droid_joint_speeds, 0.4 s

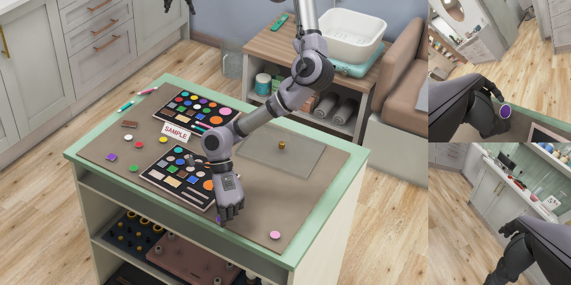R joints 10 9 89 9 -62 0, 544 -327 104, 0 0 -100, 100 0 0, 96, tips 15 -12 123, 26 105 124, 5 106 125, -16 106 122, -40 102 103. L joints -34 50 79 20 -68 130, 131 706 31, 0 0 -100, 51 -86 0, 21, tips 15 -22 124, 23 -72 125, 5 -44 74, -11 -40 66, -27 -38 60. Torso joints 586. Base. Camera -82 1749 1222, 17 -74 -65, -97 -23 0

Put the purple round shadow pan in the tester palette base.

[0.00, 0.00, 0.00, 0.00, 0.00, 0.00, 0.00, 0.000, 0.000, 0.000, 0.000, 0.000, 0.000, 0.000, 0.000, 0.000, 0.000, 0.000, 0.000, 0.000, 0.000, 0.000, 0.05, -0.05, -0.05, -0.04, 0.01, -0.04, 0.89, 0.000, -0.013, 0.000, -0.001, 0.016, 0.000, 0.000, 0.000, 0.000, 0.000, 0.000, 0.000, 0.000, 0.000, 0.000, 0.000, 0.000, 0.000, 0.000]
